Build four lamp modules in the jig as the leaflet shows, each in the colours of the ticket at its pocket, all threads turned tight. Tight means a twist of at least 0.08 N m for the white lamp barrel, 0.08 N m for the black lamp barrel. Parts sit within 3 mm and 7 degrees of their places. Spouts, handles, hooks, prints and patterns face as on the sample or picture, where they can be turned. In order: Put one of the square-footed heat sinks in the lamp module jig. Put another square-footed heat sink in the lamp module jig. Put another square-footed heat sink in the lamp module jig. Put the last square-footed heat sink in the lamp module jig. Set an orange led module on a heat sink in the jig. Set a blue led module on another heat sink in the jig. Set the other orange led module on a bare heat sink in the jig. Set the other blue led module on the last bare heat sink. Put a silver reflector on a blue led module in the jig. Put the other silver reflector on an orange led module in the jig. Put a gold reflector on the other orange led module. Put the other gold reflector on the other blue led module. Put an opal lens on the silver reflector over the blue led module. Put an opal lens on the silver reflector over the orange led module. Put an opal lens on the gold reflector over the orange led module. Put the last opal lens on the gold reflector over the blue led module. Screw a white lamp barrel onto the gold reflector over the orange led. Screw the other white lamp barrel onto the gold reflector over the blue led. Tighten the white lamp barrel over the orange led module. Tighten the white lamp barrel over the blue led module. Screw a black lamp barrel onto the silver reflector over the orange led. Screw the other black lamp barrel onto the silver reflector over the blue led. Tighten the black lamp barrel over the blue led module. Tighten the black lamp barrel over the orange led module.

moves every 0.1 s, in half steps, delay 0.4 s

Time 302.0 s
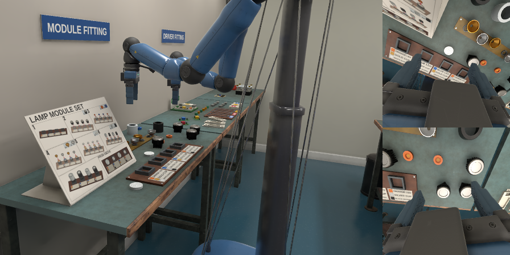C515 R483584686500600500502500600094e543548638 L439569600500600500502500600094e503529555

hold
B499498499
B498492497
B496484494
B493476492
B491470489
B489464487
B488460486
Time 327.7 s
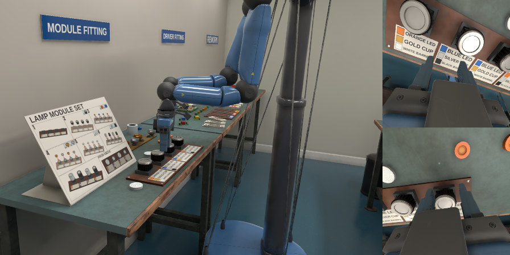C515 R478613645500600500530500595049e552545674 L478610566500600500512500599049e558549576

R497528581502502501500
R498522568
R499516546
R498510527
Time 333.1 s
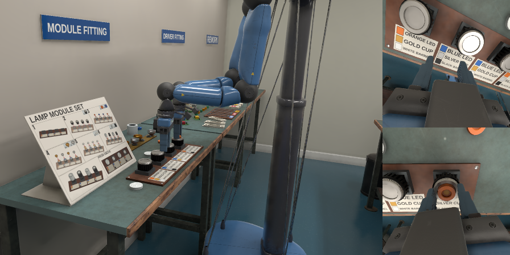C515 R489617633500600500516500599049e558546672 L478610566500600500512500599049e557549576

R500486500
R497470501501500503500
R487446499501500505500
R471426497501500505500
R452418495502500508500
R439418494501500510500
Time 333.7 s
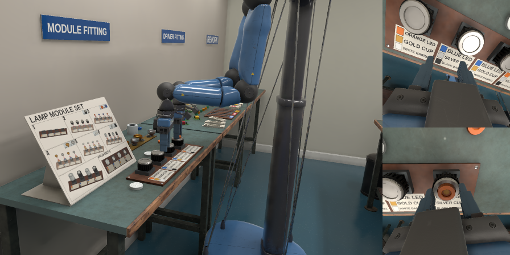C515 R489615633499600500516500599049e558546672 L478610566500600500512500599049e557549576

R432420493500500512500
R430422494502500513500
R428420493503500511500
R430420494503500511500
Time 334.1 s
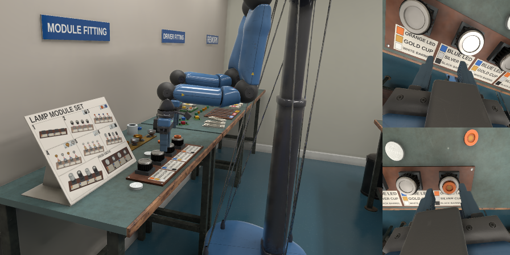C515 R481599632494600501516500599049e553545670 L478610566500600500512500599049e557549576

R430422494502500513500
R430422494502500513500
R428422493502500513500
R430422494502500513500
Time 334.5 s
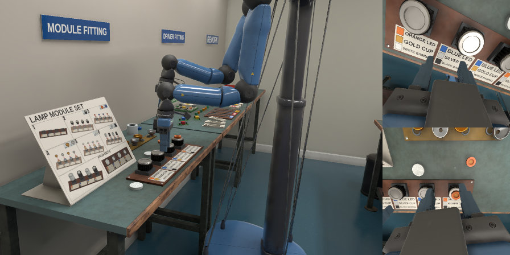C515 R465581631485599502516500599049e542540665 L478610566500600500512500599049e557549576

R430422494502500513500
R432424493503500511500
R441430494501500510500
R452442495502500508500
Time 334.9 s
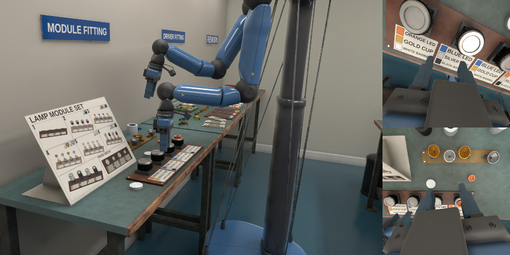C515 R450564629476597503516500599049e530532660 L478610566500600500512500599049e557549576

R465462496501500505500
R480478498500500504500
R491490499
R497496501
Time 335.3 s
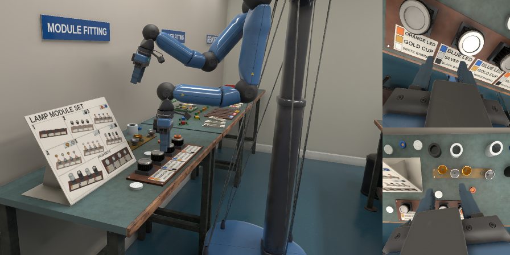C515 R436548628468595505516500599049e520523656 L478610566500600500512500599049e557549576

hold
hold
B500501501
B502501507
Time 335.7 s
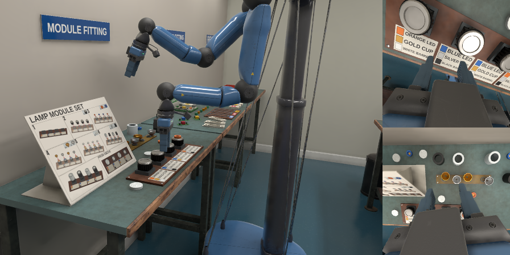C515 R431544628466594505516500599049e518521655 L478610566500600500512500599049e557549576

B505502519
B508502533
B511504546
R498500496 B514505556
B516505564
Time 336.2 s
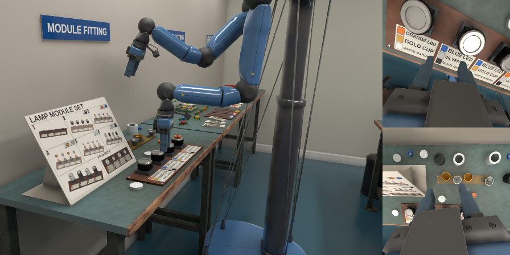C515 R431544625466594505514500599049e516521653 L479610564500600500510500599049e558549575

R499500497 B517505570
B517506573
B517507574
B516506571
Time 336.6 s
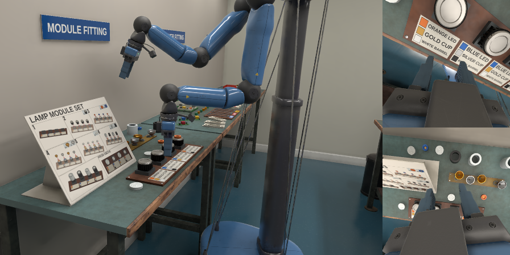C515 R428544601466594499500500600049e507521640 L484610547500600500495500600049e561549569

B515506566
B514505558
B512504548
B509502537
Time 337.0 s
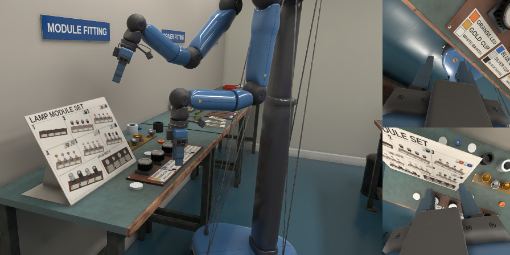C515 R429544563467594492477500597049e498521619 L496610524500600500473500596049e566549563

B505502524
B502501510
hold
hold
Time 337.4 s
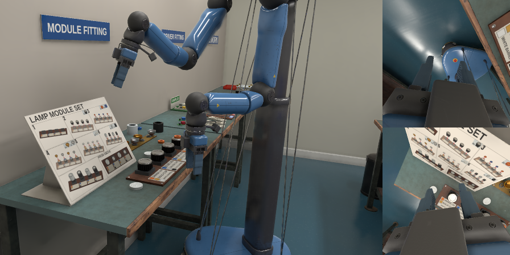C515 R436544536468594487461500592049e495521604 L509610508500600500457500591049e571549559

hold
hold
hold
hold
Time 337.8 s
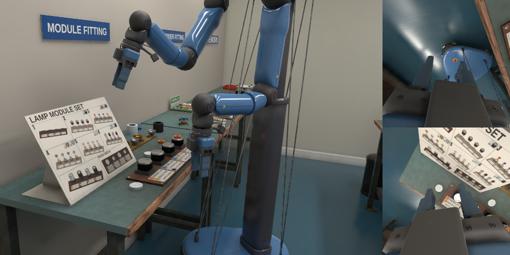C515 R438544532469594486459500591049e495521603 L511610506500600500455500589049e572549558

hold
hold
hold
R500504500 L500504500
